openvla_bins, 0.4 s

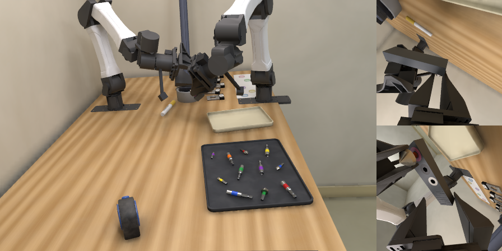R 30 -165 1115, 98 8 20, -22 51 83, 65. L 20 -108 1046, -75 33 58, -18 74 -65, 18. Camera 466, -9 -91 -41

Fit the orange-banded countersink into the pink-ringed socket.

141 139 137 93 95 162 219 129 129 137 98 158 152 25
